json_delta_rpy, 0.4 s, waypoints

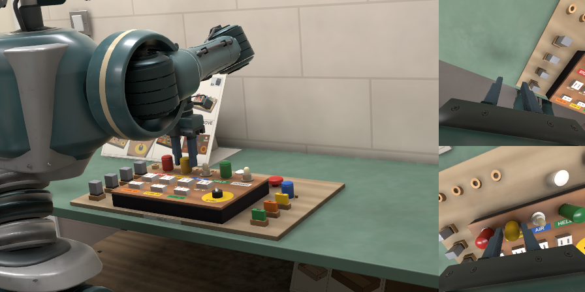R 497 61 84, 1 -1 -100, -8 -100 1, 39. L 384 350 163, -1 0 -100, 18 -98 0, 39. Base. Camera -731 -902 530, 79 55 -26, 55 -83 -9

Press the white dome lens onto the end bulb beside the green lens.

{"right": {"position": {"x": 2.5, "y": -3.4, "z": 39.8}, "rotation": {"roll": -0.1, "pitch": 0.0, "yaw": 0.0}}, "left": {"position": {"x": -0.1, "y": 0.0, "z": 0.0}}, "base": {"forward": -0.2, "left": -0.2, "turn_left": 0.0}}
